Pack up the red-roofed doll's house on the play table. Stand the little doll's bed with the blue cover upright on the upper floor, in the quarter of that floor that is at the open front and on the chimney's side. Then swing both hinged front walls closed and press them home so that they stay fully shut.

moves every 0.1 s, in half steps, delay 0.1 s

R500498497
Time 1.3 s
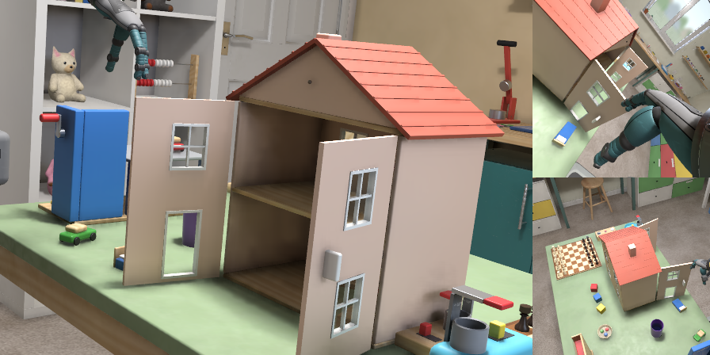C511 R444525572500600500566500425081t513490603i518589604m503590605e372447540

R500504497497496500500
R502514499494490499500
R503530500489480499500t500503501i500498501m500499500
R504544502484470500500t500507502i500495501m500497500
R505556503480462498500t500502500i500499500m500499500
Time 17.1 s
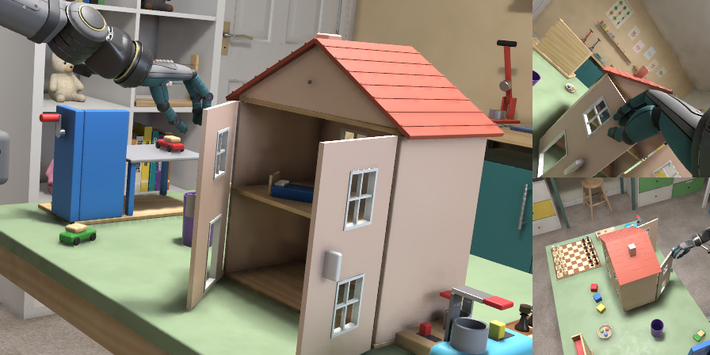C511 R477540537541587527572451549014t513526605i518553605m504553605e376488469

R618510487505500478500
R615510499505500481500
R602510508505500483500
R588508514504500486500
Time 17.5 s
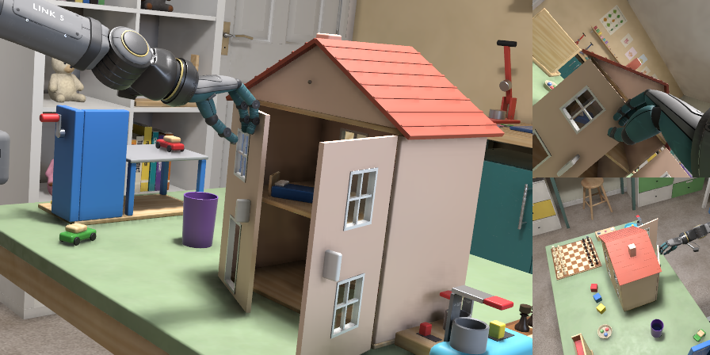C511 R495541535550581529566442548014t513526605i518553605m504553605e387496471

R568506514504502489500
R555504514502502490500
R543502512
R533500509501500494500
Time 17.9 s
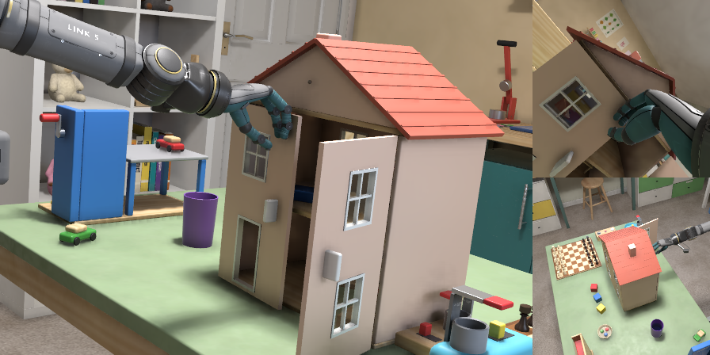C511 R506542537555578530563438546014t513526605i518553605m504553605e396502476

R525500508
R518498506
R511498504
hold
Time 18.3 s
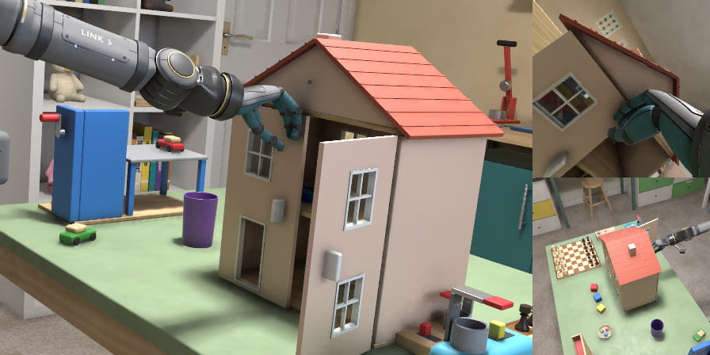C511 R510542538556577530562436546012t513526605i518552605m504549604e399503479

hold
Rm499506502
Rm499507503
Rm499508503
R501502502m499509503
R492502493m499510503
R483500483m499511504
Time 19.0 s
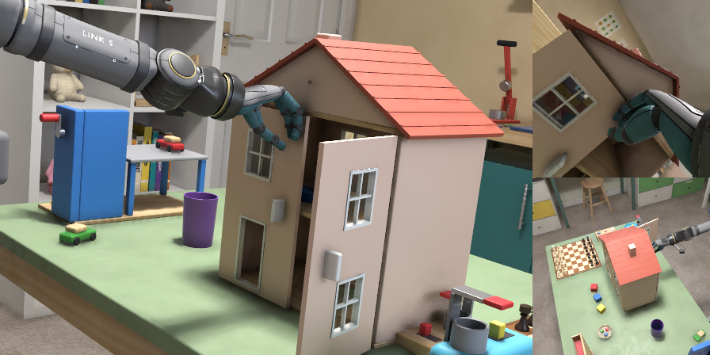C511 R510542539557576531561436546011t513526605i518551605m503548604e400503479

R484494467500502500500
R490482449500504497500m500507502
R506472428501508494500m501498499e480476488
R518462411499510493500m501495498e485466494
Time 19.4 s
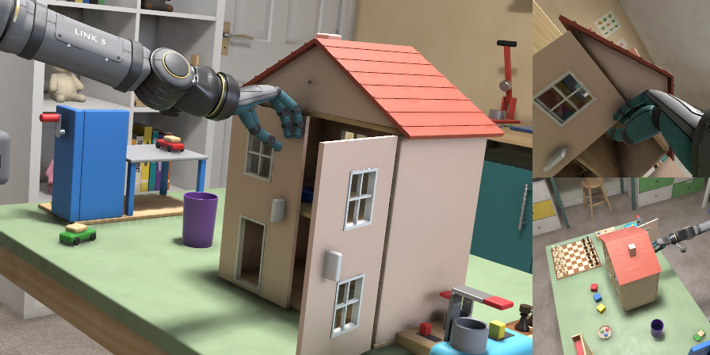C511 R508542535557576530562436546016t513526605i518552605m503558608e397502477

R528454392499514493500m500494498e486460499
R531446380500514490500m500496499
R531444370500516490500
R531444364500516490500
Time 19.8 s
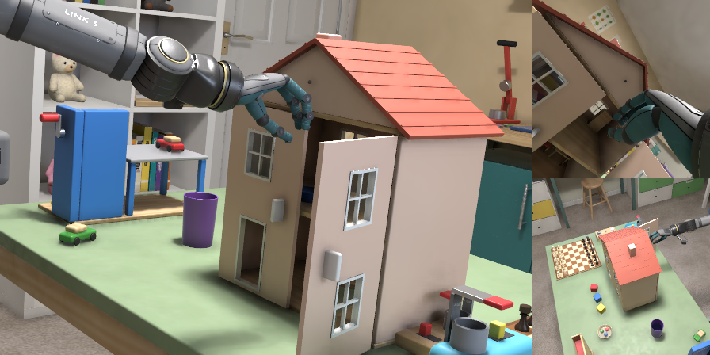C511 R512536520562574526562434542014t513526605i518552605m503553606e395497476

R533446363500518490500
R533450363500518490500
R533456363500520490500e515504509
R534464361501520489500
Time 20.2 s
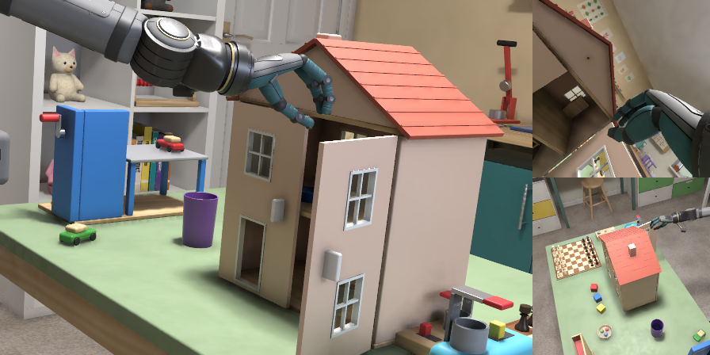C511 R517528499567571521562431537013t513526605i518552605m503552606e395491478

R536480360501524489500
R538500369501524486500
R539528389503526487500
R536556417504524489500
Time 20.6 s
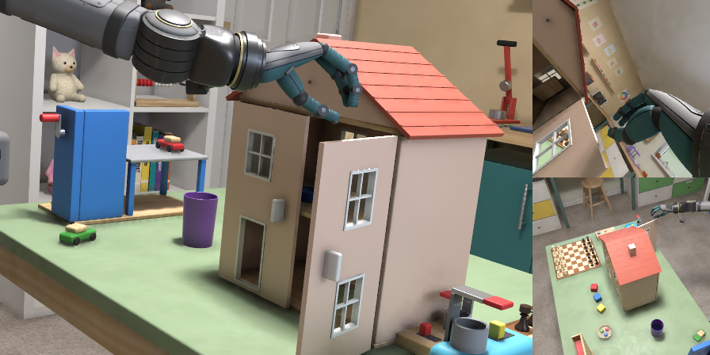C511 R523523478573567513561427530013t513526605i518552605m503552606e399495480

R531576452507522492500
R521584485506516495500
R503568510507508497500
R486548527507498499500
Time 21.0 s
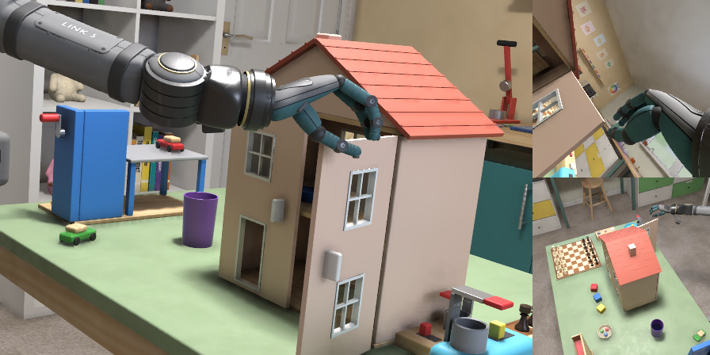C511 R528533468577563507561423521013t513526605i518552605m503552606e404507483

R469524535507488502500e466504468
R458512544505482503500e460492463
R449504554505478503500e454484460
R442502568507476505500
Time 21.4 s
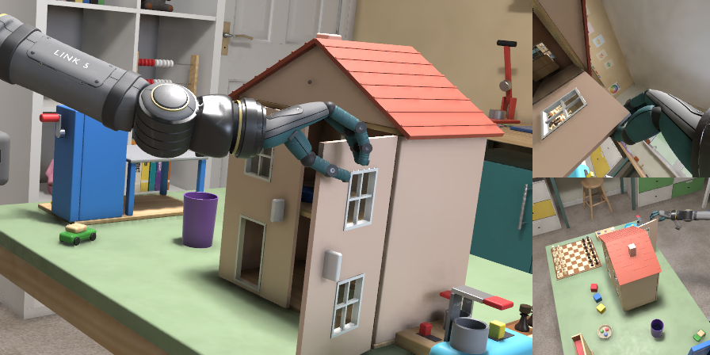C511 R525539473577563511560423520013t513526605i518552605m503552606e401509479

R439500583508472504500
R437502597509468505500
R443502608509466505500
R452504616508466507500
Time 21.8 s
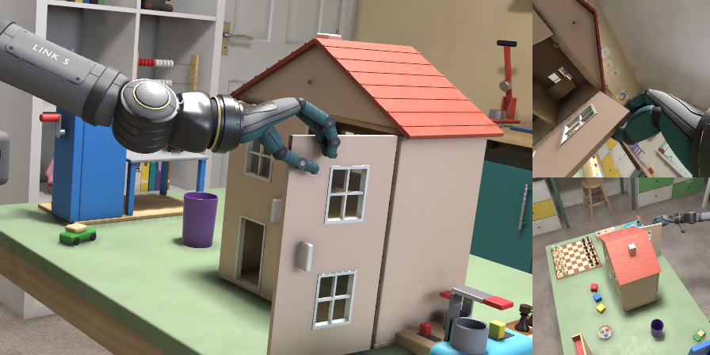C511 R517539485573564523559423525013t513526605i518552605m503552606e394506474

R467504622506468508500e504480505
R484506626505468506500e518488516
R501504625504470505500e535494528
R514506620503474503500e545500536
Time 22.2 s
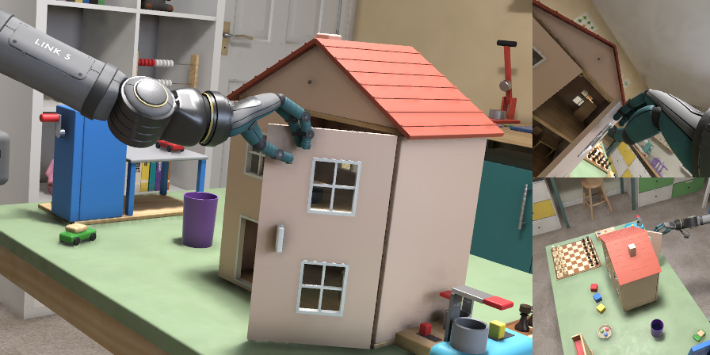C511 R511540503566565538557424532013t513526605i518552605m503552606e393502474

R523504608501478504500e551504541
R524504594501482504500e548508541
R524504574e539508535
R521502558501492502500e535504534
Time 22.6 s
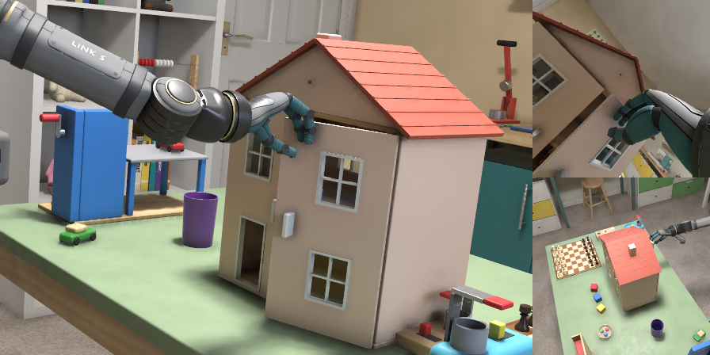C511 R513541521559566546554425538013t513526605i518552605m503552606e400503479

R515500544500494500500e526504525
R512500534
R510498525500496500500
R509498518
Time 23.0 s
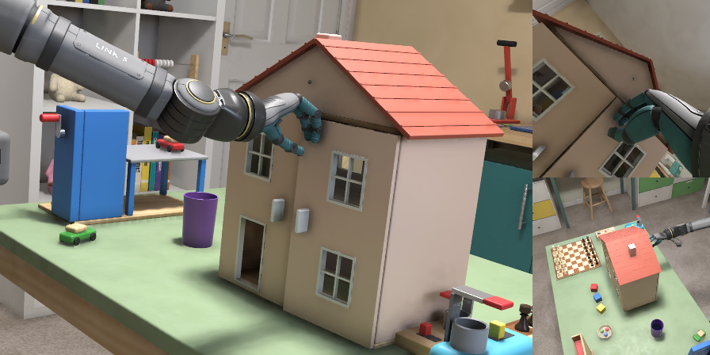C511 R516542529557566549553425540013t513526605i518552605m503552606e405504484

hold
R505500506
Rm500504501
hold
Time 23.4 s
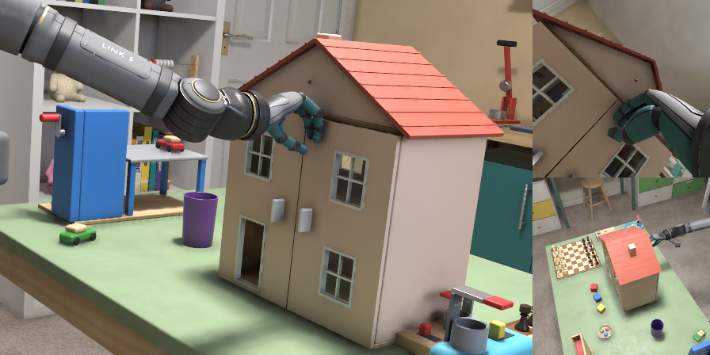C511 R517541531556566549552425541012t513526605i518552605m503549604e406504485

Rm500506502
hold
R500502503m500507502
R483498488m500508503
R463492471t500498500i500503500m500511503
R437482448t500492500i500508500m500516502
R421474431t500487500i500513500m500514499
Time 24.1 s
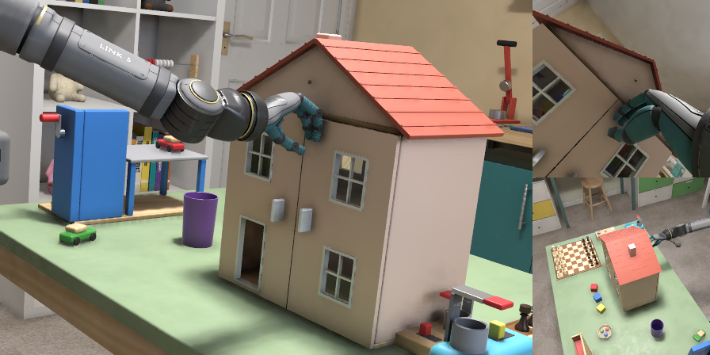C511 R516541530556566550552425541015t513526605i518553605m504555606e405503484

R422474432t500483500i500516500m500513499e428466445
R433476443t500481500i500518500m500513499
R456484461t500481500i500518500m500515500
Rt500483499i500516500m500517499
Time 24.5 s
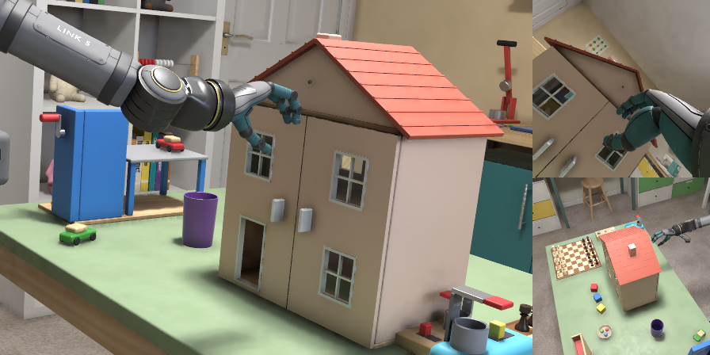C511 R505538520557566549552425541048t513510605i518569606m504571606e394498475

Rt500485498i500511499m500514499
Ri500508498
Rm500504500
hold
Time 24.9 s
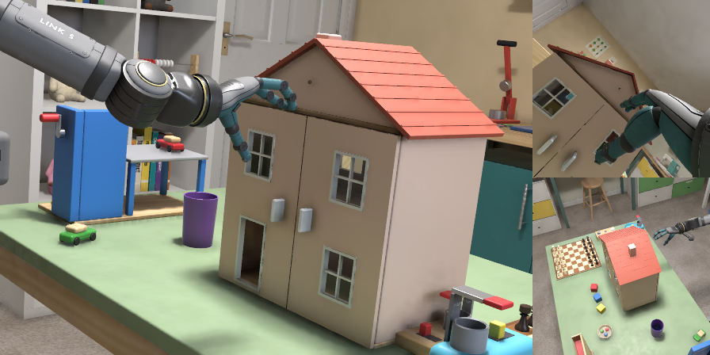C511 R502537518556566549552425541081t513491604i518585606m503588605e391496474

hold
hold
R497498500
hold
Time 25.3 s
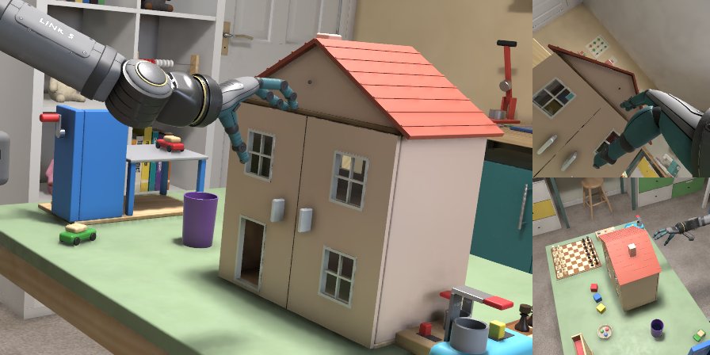C511 R502537518556566549552425541081t513489603i518585605m503590605e391496474

hold
hold
hold
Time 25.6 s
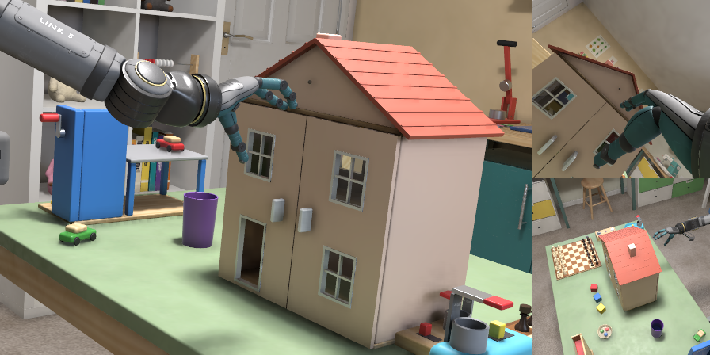C511 R502537518556566549552425541081t513489603i518585605m503590605e391496474

hold
hold
hold
hold
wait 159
done
